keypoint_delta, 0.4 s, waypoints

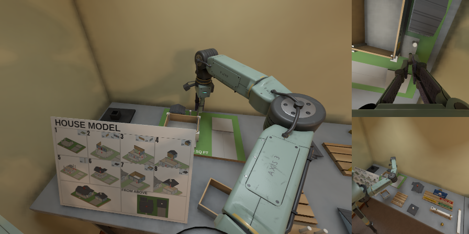R 117 468 581, 0 100 0, -8 0 100, 8. Base. Camera 1318, 0 67 74, 100 0 0

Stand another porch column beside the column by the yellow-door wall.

R501510501500500508501500491 B500500500
